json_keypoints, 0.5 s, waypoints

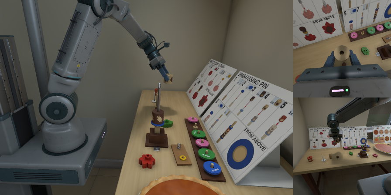R 480 321 202, 57 -15 -81, -27 -96 0, 44. Camera 375 -569 409, 0 94 -34, 100 1 3
{"arm": {"points": [412.0, 339.2, 299.4, 488.5, 351.5, 202.3, 471.5, 289.9, 202.1]}}

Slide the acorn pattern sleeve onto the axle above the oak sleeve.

{"arm": {"points": [363.4, 183.3, 365.6, 440.3, 166.8, 271.2, 412.4, 121.7, 271.3]}}
